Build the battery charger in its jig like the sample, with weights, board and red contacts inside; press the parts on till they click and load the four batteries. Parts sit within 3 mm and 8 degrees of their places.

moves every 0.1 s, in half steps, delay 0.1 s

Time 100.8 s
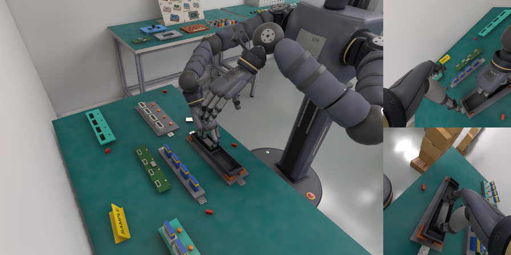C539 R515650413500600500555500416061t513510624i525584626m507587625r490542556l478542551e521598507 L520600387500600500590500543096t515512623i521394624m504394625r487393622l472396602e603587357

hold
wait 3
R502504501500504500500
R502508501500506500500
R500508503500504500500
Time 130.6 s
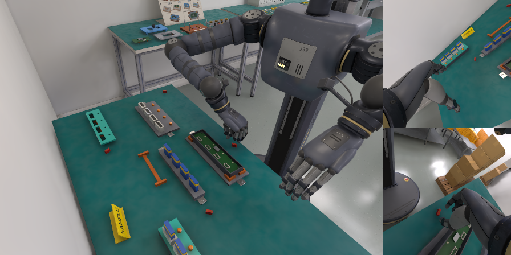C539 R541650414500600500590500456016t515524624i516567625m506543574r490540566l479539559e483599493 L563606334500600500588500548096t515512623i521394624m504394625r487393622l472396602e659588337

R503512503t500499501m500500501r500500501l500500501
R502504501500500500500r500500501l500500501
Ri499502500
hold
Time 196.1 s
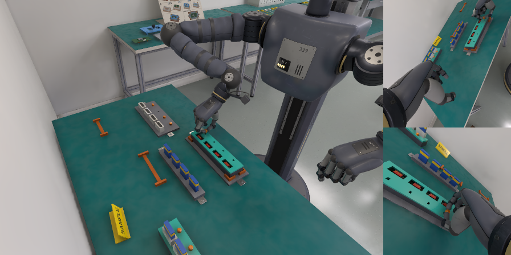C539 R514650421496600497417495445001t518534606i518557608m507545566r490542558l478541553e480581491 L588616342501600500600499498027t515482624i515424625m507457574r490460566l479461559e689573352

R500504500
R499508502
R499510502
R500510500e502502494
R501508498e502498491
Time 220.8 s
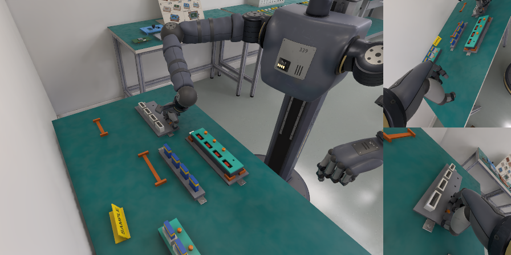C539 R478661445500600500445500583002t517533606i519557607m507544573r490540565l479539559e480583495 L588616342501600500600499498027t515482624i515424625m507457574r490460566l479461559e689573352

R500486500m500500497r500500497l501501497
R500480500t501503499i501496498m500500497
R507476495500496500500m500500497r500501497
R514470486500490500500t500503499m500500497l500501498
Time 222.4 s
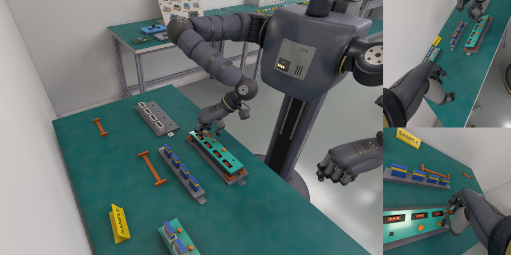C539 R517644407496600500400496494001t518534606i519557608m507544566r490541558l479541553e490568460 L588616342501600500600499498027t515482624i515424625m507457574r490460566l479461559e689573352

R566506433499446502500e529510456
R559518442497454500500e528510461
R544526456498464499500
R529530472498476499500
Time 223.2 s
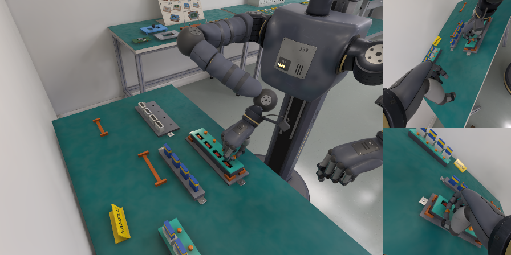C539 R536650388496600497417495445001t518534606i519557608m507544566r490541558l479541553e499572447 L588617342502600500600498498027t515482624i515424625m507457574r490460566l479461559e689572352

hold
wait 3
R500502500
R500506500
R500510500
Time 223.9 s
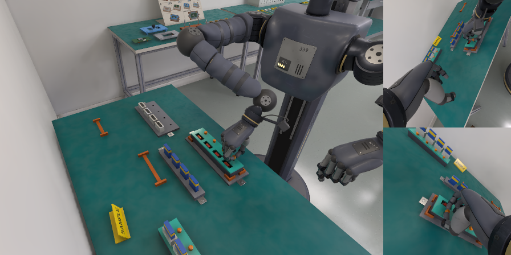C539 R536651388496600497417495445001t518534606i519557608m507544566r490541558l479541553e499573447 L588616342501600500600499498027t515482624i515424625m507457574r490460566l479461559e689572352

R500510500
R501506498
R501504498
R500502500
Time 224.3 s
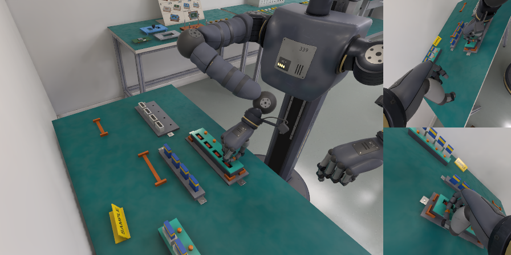C539 R536652387496600497416495445001t517534606i519557608m507544566r490541558l479541553e499574447 L588616342501600500600499498027t515482624i515424625m507457574r490460566l479461559e689572352

R499500502
hold
R499500504
R500500503
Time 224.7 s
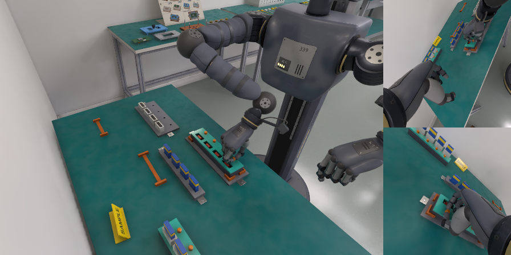C539 R536653388496600497417495445001t517534606i519557608m507544566r490541558l479541553e499574447 L588616342501600500600499498027t515482624i515424625m507457574r490460566l479461559e689572352

R502500501
hold
R500500500
hold
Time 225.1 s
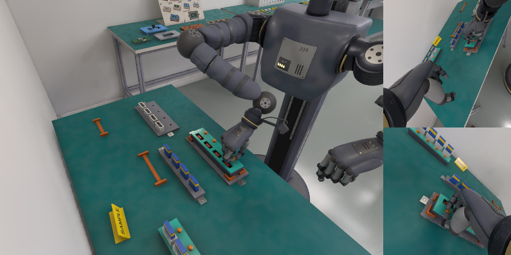C539 R536653388496600497416495445001t518534606i519557608m507544566r490541558l479541553e499574447 L588616342502600500600498498027t515482624i515424625m507457574r490460566l479461559e689572352

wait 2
R500498500t500501499i500498499
Rt501500500i500499500
R500496500t500498500i500502500
R500496500t500497500i500503500
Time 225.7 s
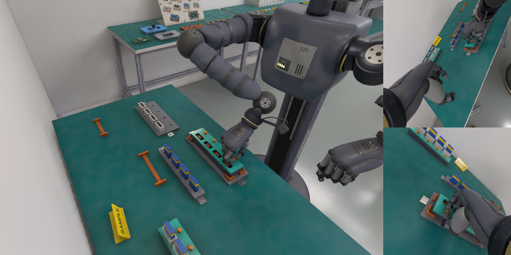C539 R536652388496600497417495445001t518534606i519557608m507544566r490541558l479541553e499574447 L588616342501600500600499498027t515482624i515424625m507457574r490460566l479461559e689572352

R500486500t500495501i500504499
R499476502500498500500t499493500i499509500m500500502r500500502l500500502
R498482506500492500500t499489500i498514500m500500505l500499502
R494492510500484500500i498512500m500500506
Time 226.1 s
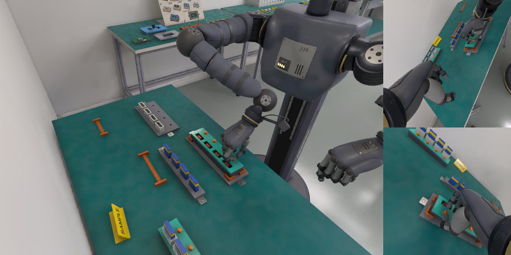C539 R536649388496600497417495445009t518528607i518562608m507544566r490541559l479541553e498572448 L588616342501600500600499498027t515482624i515424625m507457574r490460566l479461559e689572352

R486498520500470500500t499495500m500500505r500500502l500500502e475476536
R480498527501456498500l500500502
R477496533501446498500m499500502r499500502
R478496536501444498500r499500502l500500502
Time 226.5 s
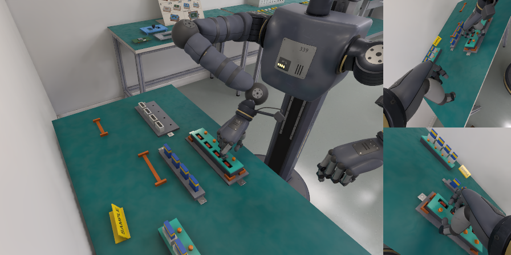C539 R533648391497600497431496428024t516520607i516574608m507544573r491541562l478540556e493568456 L588617342501600500600499498027t515482624i515424625m507457574r490460566l479461559e689572352

R476498538501442498500m500500501e465472586
R476498535501442498500r500500502l500500502e472466583
R476498535501442498500r500500502
R476500535501444498500
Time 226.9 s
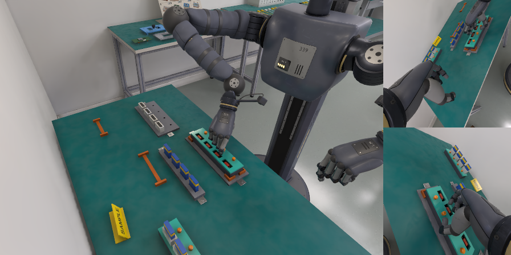C539 R528648399499600497468497405024t516520606i516574608m506544574r490541564l478540558e485562474 L588616342501600500600499498027t515482624i515424625m507457574r490460566l479461559e689572352

R478502536503444500500r500499501l501499501e490478565
R478502536503442500500e495480556
R479502532501446498500r500499501e504466532
R483504530501450498500e518438497
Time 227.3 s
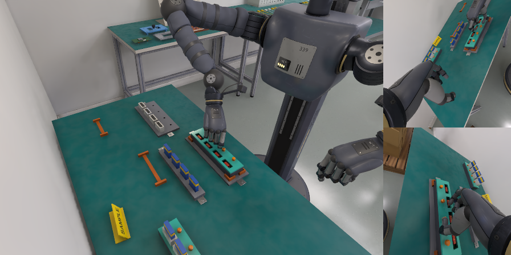C539 R523648407500600499512499401024t516520606i516574608m506544574r490541566l479539560e483557488 L588616342501600500600499498027t515482624i515424625m507457574r490460566l479461559e689572352

R487502525503458500500e527432473
R487498513502474501500e521454478
R491500505499482502500
R492502509500484500500
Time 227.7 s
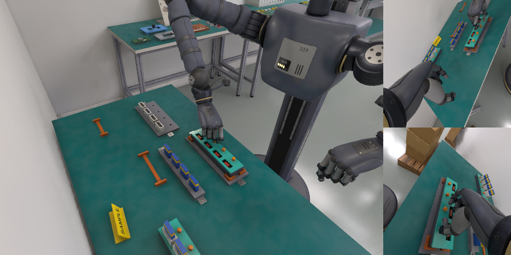C539 R520648412500600500540500408024t516520606i516574608m506544574r490540566l479539560e486545487 L588617342501600500600499498027t515482624i515424625m507457574r490460566l479461559e689572352

R493504515501482498500
R494502513500482500500
R495500509502484501500
R499502504502490501500
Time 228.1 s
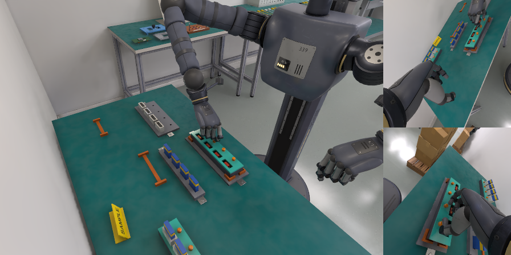C539 R518649415500600499551499414024t516520606i516574608m506544574r490540566l479539560e482556496 L587616342502600500600498498027t515482624i515424625m507457574r490460566l479461559e689572352

R499508502e495520509
R499518502498500499500e494530510
R499530502497500497500e494540508
R499536504e495542506
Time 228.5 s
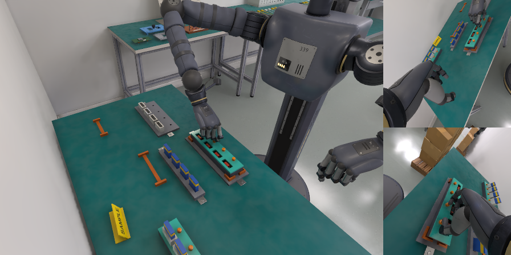C539 R518650415500600499555499417023t516520606i517574607m506544574r490540566l479539560e481562498 L588616342501600500600499498027t515482624i515424625m507457574r490460566l479461559e689572352

R499544504e496536499
R499548504e497532495
Rt501498502i499501503e498528493
R500548503508500499500e497522487
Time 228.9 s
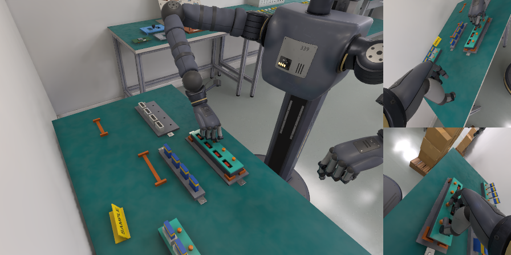C539 R518651415499600498555498417022t516521605i517573606m506544574r490540566l479539560e480565500 L588616343501600500600499498027t515482624i515424625m507457574r490460566l479461559e689572352

R502548501515500504500e498518475
R500548503515500504500i499502504e499520473
R499546504t501499502e498520483
Rt501499502i498505507e499518489
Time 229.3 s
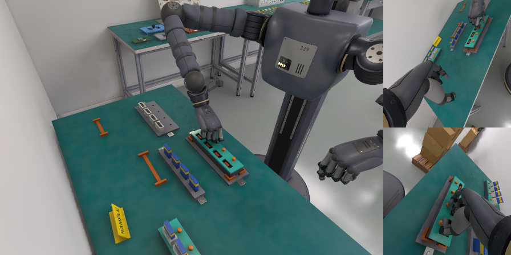C539 R518651414496600504555506416023t516519606i517571604m506544574r490540566l479539560e480565497 L588616343501600500600499498027t515482624i515424625m507457574r490460566l479461559e689572352

hold
Ri498508508
Ri498509509
Ri497511509
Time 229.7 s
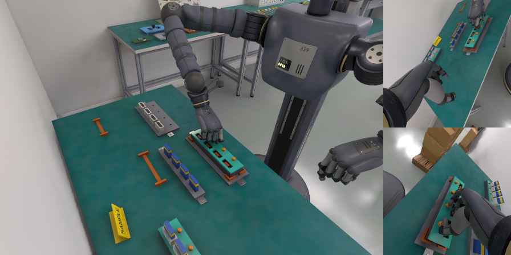C539 R518651414496600504555505417022t517520606i518569604m506544574r490540566l479539560e480565496 L588616343501600500600499498027t515482624i515424625m507457574r490460566l479461559e689572352

R495546512500498497500i497512510
R496546515489498491500i497513509
R493548515491500490500t500499503
Ri497513507
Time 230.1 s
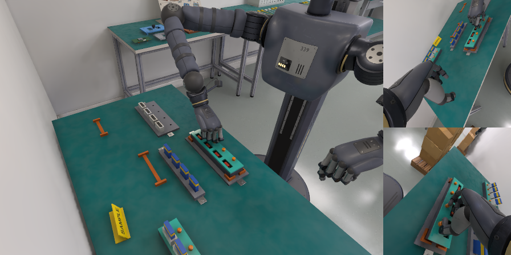C539 R518651414499600498555499417021t517521605i517570606m506544574r490540566l479539560e480568500 L588616343501600500600499498027t515482624i515424625m507457574r490460566l479461559e689572352

R499550507510500503500t501496504i498512506
R500550503522500511500i498512506e500496453
R499548504522500511500t501495505e500498456
Rt501496504i497514508e501508474
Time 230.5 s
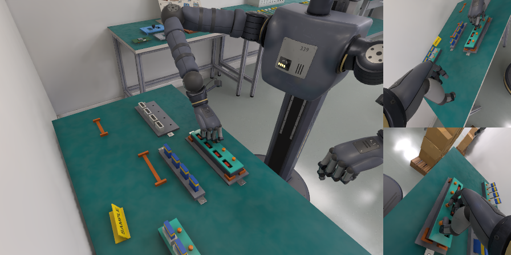C539 R518651414497600501555502417021t516521606i517571605m506544574r490540566l479539560e480567499 L588616343501600500600499498027t515482624i515424625m507457574r490460566l479461559e689572352

R495548512509500502500t500496503
R495548512i497516509
Ri497517508
R495548512498500496500
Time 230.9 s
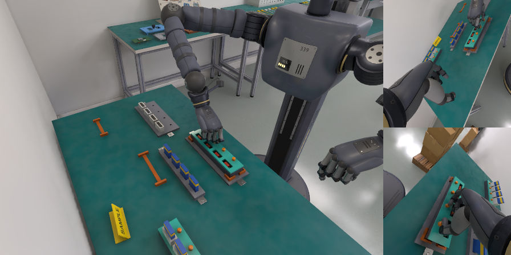C539 R518651414496600504555506417022t517520607i517570604m506544574r490540566l479539560e480567497 L588616343501600500600499498027t515482624i515424625m507457574r490460566l479461559e689573352

R494548516487498487500
R493548515486498486500i497518508
R495550512495500493500
R499550504510500503500i497515505
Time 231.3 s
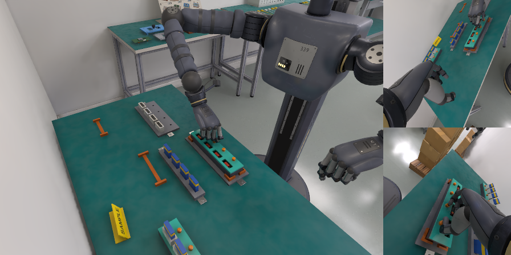C539 R518651414502600495555495417020t516523605i517573607m506544574r490540566l479539560e480572504 L588616343501600500600499498027t515482624i515424625m507457574r490460566l479461559e689573352

R502550501527500515500t501491504
R500550503527500515500t502491504
R498548506518500507500
Rt501494503
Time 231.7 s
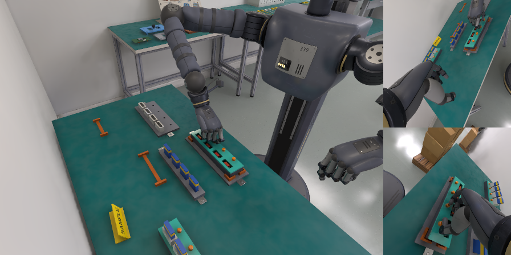C539 R518651414495600504555506417023t516519607i517572603m506544574r490540566l479539560e480567497 L588616342501600500600499498027t515482624i515424625m507457574r490460566l479461559e689573352

Rt501495502
hold
Rt501496502
R495526512
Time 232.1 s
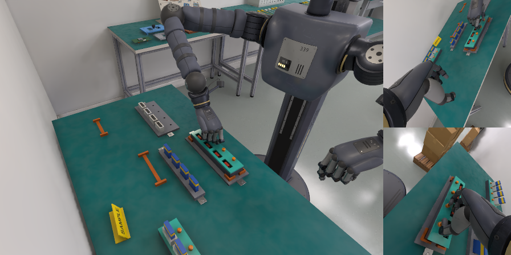C539 R518651413495600506555508417024t517519607i517571603m506544574r490540566l479539560e480567496 L588616343501600500600499498027t515482624i515424625m507457574r490460566l479461559e689573352

R494494513e502486504
R502482501504500501500t501497501e503478497
R513488482500500500500t499502498
R530494457497500500500t499504497i501494498
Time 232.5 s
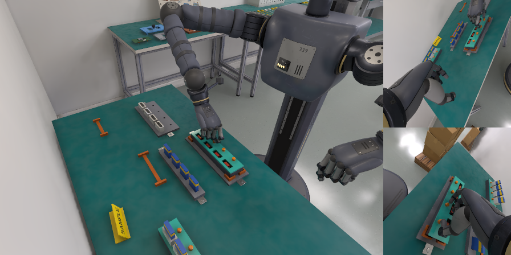C539 R518649415495600508555509417034t518515609i514585612m506544574r490540566l479539560e480565497 L587616342502600500600498498027t515482624i515424625m507457574r490460566l479461559e689573352

R544496435494500498500i502488496
R550498424491500495500i502488496e510502425
R547504428492500494500t500501500e513506428
R537506443493500496500e512506445
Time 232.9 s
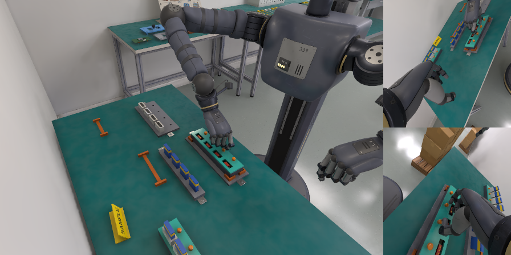C539 R527648402497600504555505417026t517519606i516576608m506544574r490540566l479539560e482564484 L588616342501600500600499498027t515482624i515424625m507457574r490460566l479461559e689573352

R525506464494500498500e508508465
R511506483
R504510495
R500520500498502499500
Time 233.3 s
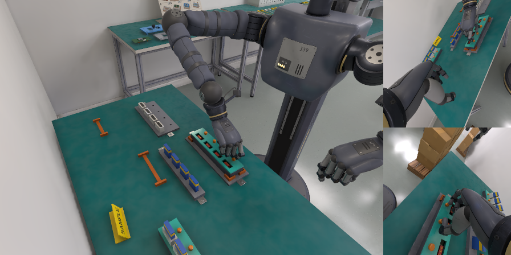C539 R533649393500600501556501417024t517520606i516574608m506544574r490540566l479539560e484566475 L588616342501600500600499498027t515482624i515424625m507457574r490460566l479461559e689572352

R499530502497502497500
R497538503t501500500
R496548505
R496550505
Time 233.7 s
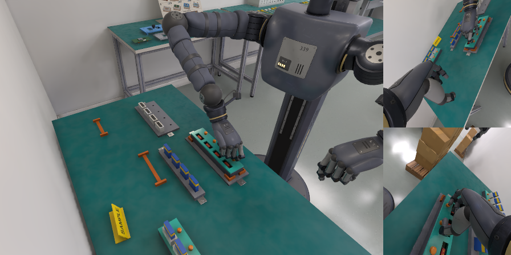C539 R533651392500600498555498416024t516519606i517573606m506544574r490540566l479539560e484568474 L588616343501600500600499498027t515482624i515424625m507457574r490460566l479461559e689572352

R497550503t502500501i500502502
R499550502507498501500i500501503
R499550502513498506500i499502503
R499550502513500506500i499502504e513508466
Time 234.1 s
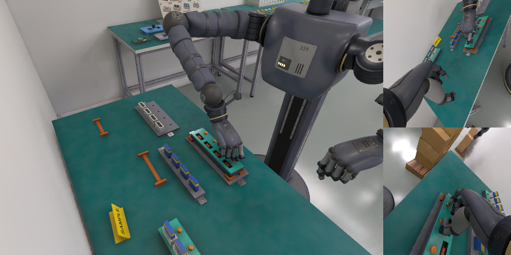C539 R533651392498600500555501417023t517520605i517574605m506544574r490540566l479539560e484568473 L588616343501600500600499498027t515482624i515424625m507457574r490460566l479461559e689572352

R497548503t501500501
R496546507506500499500t500500502i498504507
Ri498506508
Ri498508509
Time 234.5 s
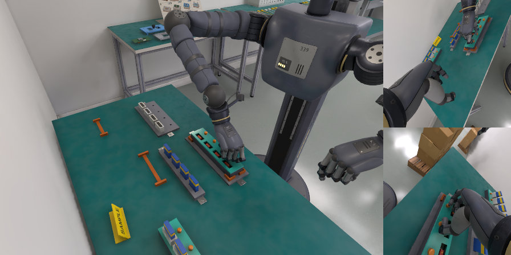C539 R533652391496600503555505417021t517520606i518570603m506544574r490540566l479539560e486566470 L588616343501600500600499498027t515482624i515424625m507457574r490460566l479461559e689573352

Ri497510509
Rt499498502i497511509
Ri497513509
R494528510t498495502i496516509
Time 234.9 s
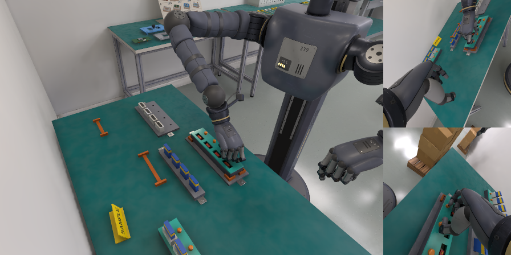C539 R533651391497600503555504416020t517521606i517569604m506544574r490540566l479539560e486566470 L588616343501600500600499498027t515482624i515424625m507457574r490460566l479461559e689572352

R494504510t498494503i497517509
R495478509t498494502i497516508
R497454503t500498500i497515505
R500456500t501501498i500503499
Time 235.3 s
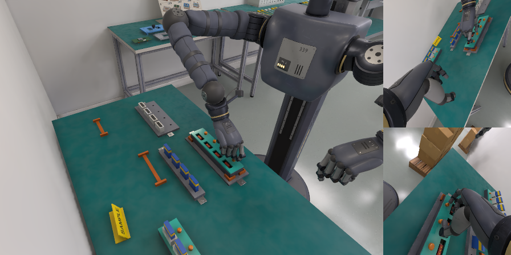C539 R533648393497600505555506417034t515515609i515584613m506544574r490540566l479539560e485565472 L588616342502600500600498498027t515482624i515424625m507457574r490460566l479461559e689573352

R503478500t501502498i501493496e504480498
Ri502491496
Ri501493497
hold
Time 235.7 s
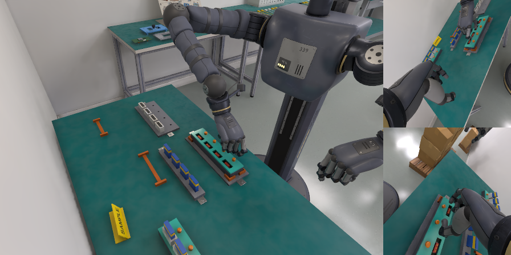C539 R533643393496600506555507417029t516517607i516579608m506544574r490540566l479539560e486561473 L588616342501600500600499498027t515482624i515424625m507457574r490460566l479461559e689573352

hold
Ri500500501
Rt501498505i500504507m499500506
Rt502490514i502515516m499506526
Rt501480516i503523515m499531545
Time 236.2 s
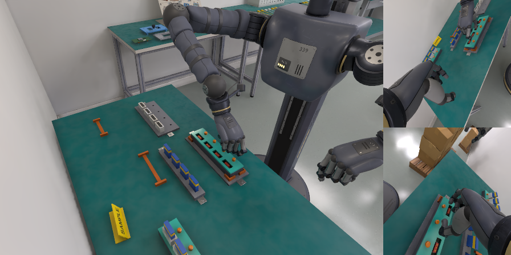C539 R533643393496600506555507417029t516517608i516578610m506543576r490540566l479539560e486561473 L588616342501600500600499498027t515482624i515424625m507457574r490460566l479461559e689573352

Rt497475510i506520508m502555541
Rt499481503i504508501m504552524
Rt499490500i503503500m500534506
Rt500497500m499515500
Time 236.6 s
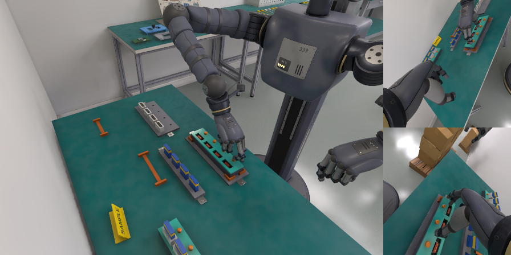C539 R533643393496600506555507417091t516491623i522603625m507591625r490540566l479539560e486561473 L588616342501600500600499498027t515482624i515424625m507457574r490460566l479461559e689573352

hold
hold
R487492510500508500500t499506501i500494501m500494500
R472484521500516500500t499511501i500488501m500488500
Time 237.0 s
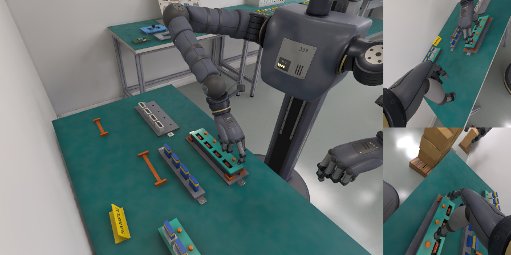C539 R533643393496600506555507417096t516488623i523606624m506606625r490540566l479539560e486561473 L588616342501600500600499498027t515482624i515424625m507457574r490460566l479461559e689573352

R448482540498530499500t500514501i500487501m500488500
R426488558498544499500t500512500i500488500m500488500
R414498569498554499500t500511500i500489500m500488500
R410506571498556499500t500512500i500489500m500488500e487516606
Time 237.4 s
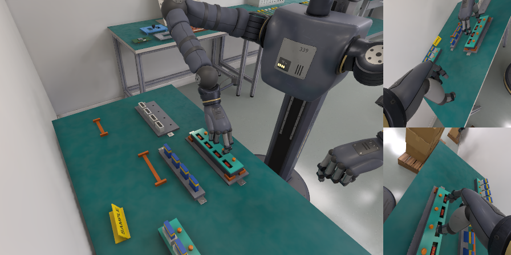C539 R522640401498600506535506407074t515503625i523591626m506592625r490540566l479539560e483556486 L588616342501600500600499498027t515482624i515424625m507457574r490460566l479461559e689573352

R408508569497558500500t500513500i500489500m500488500e492532610
R407510571499558502500t500511500i500488500m500488500
R409510572499558502500t500509500i500488500m500488500
R409508572499558502500t500509500i500494500m500495500
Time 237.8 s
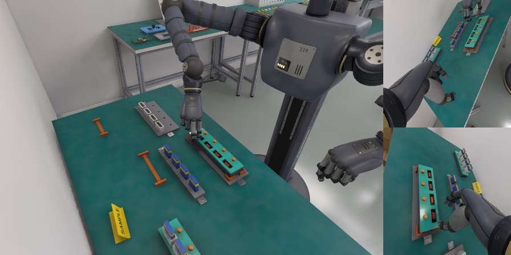C539 R502641416500600504492504400044t515517625i523577626m506576625r490540566l479539560e481561510 L588616342501600500600499498027t515482624i515424625m507457574r490460566l479461559e689573352

R409508572499556502500t500503500i500495500m500495500e517522582
R409510572499556502500t500503500e520518569
R407512571499558502500t500502499e520516561
R410512571499556502500t500507499i500496499m500497499r500500497l500500498
